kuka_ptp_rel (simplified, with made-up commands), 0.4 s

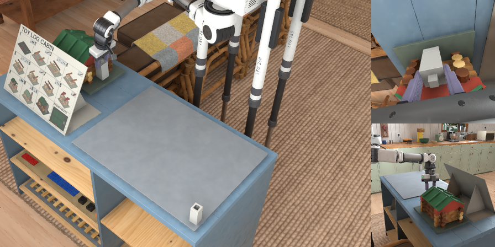R joints 106 96 -97 114 -101 89 -83, 510 -406 112, -9 -26 -96, 100 -1 -9, 39. Torso joints 653. Base. Camera 1571 875 1360, -57 -43 -70, -64 77 5

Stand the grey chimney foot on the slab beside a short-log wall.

PTP_REL {A1 3.39, A2 -2.34, A3 1.75, A4 -1.42, A5 2.74, A6 -3.16, A7 -4.48}
GRIP(0.0)
